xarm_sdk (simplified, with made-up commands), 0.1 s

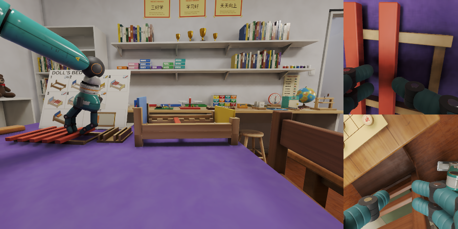R 375 -293 970, 9 0 -100, -100 0 -9, 25, tips 0 -22 145, 12 21 146, -12 21 147. L 405 610 809, -12 23 -96, 44 -86 -26, 21, tips 0 -1 140, 12 -39 146, -12 -39 146. Base. Head 34 9. Camera 170 52 949, 82 56 -15, 56 -83 0
right.set_servo_cartesian([375.3, -292.7, 970.4, -175.0, -0.2, -89.9])
right.set_gripper_position(169)
right.move_thumb(0.0, -21.6, 145.0)
right.move_index(11.5, 20.5, 146.2)
right.move_middle(-11.5, 20.6, 147.0)
left.set_servo_cartesian([405.2, 609.7, 808.8, -164.7, -0.1, 27.4])
left.set_gripper_position(141)
left.move_thumb(0.0, -1.2, 139.7)
left.move_index(11.5, -39.5, 146.5)
left.move_middle(-11.5, -39.1, 146.4)
base.move(0.0, 0.0, 0.0)
head.move(34.3, 8.5)

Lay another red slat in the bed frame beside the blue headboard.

right.move_thumb(0.0, -21.6, 145.1)
right.move_index(11.5, 20.3, 146.2)
right.move_middle(-11.5, 21.0, 146.8)
left.set_servo_cartesian([405.2, 609.7, 800.8, -164.8, -0.1, 27.4])
left.set_gripper_position(142)
left.move_thumb(0.0, -1.0, 139.5)
left.move_index(11.5, -39.6, 146.4)
left.move_middle(-11.5, -39.3, 146.3)
base.move(-0.1, 0.0, 0.0)
